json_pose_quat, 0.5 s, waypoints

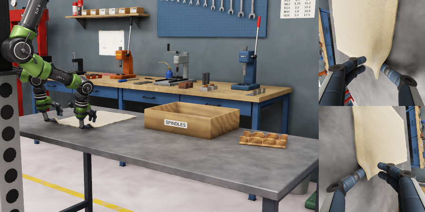R 296 -176 32, 66 31 -68, 72 0 70, 26, tips 0 -22 145, 12 21 146, -12 21 146. L 296 69 32, 69 0 -72, -72 0 -69, 26, tips 0 22 145, 12 -21 146, -12 -22 146. Base. Camera -1070 -1598 458, 80 58 -17, 59 -81 0
{"right": {"position": [0.296, -0.176, 0.032], "rotation": [0.160, 0.605, 0.690, 0.364], "gripper": 0.026, "thumb": [0.000, -0.022, 0.145], "index": [0.012, 0.021, 0.146], "middle": [-0.012, 0.021, 0.146]}, "left": {"position": [0.296, 0.069, 0.032], "rotation": [0.263, -0.655, 0.657, -0.266], "gripper": 0.026, "thumb": [0.000, 0.022, 0.145], "index": [0.012, -0.021, 0.146], "middle": [-0.012, -0.022, 0.146]}, "base": [0.000, 0.000, 0.000]}

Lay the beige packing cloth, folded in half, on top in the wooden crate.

{"right": {"position": [0.266, -0.176, 0.044], "rotation": [0.170, 0.623, 0.686, 0.334]}, "left": {"position": [0.265, 0.070, 0.043], "rotation": [0.257, -0.658, 0.660, -0.257]}}
